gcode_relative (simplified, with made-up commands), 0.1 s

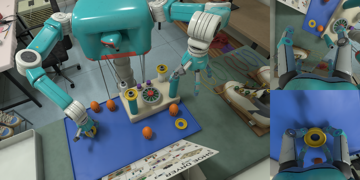R 536 -183 823, 0 0 -100, -88 -47 0, 55, tips 0 -33 123, 34 0 123, 0 35 123, -34 0 123. L 521 296 1145, 0 0 -100, 0 -100 0, 126, tips 0 73 123, 73 0 123, 0 -73 123, -73 0 123. Base. Camera 917 100 1631, -61 -2 -80, 8 99 -9

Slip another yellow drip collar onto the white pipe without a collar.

T1 G91 G1 X-3.6 Y4.7 Z19.1 A0.0 B0.0 C0.0 S39.9
